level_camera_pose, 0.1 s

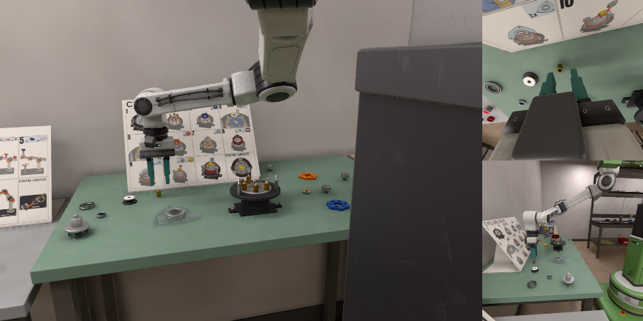R -241 335 980, 0 100 -1, 97 0 23, 32. Base. Camera 389, 0 28 96, 100 1 0
R440584495500600499597500523032 B500500500

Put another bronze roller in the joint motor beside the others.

R438584496500600500597500524032
